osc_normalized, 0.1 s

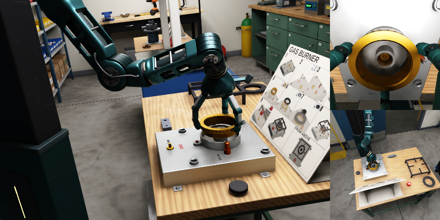R 214 -431 114, 0 0 -100, -100 -1 0, 113, tips 0 -66 153, 56 32 153, -56 32 153. Base. Camera -639 -680 523, 83 41 -37, 40 -91 -11

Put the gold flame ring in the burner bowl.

[-0.005, 0.002, -0.010, 0.000, 0.000, 0.000, -0.33, 0.000, 0.000, 0.000, 0.000, 0.000, 0.000, 0.000, 0.000, 0.000, 0.000, 0.000, 0.000]
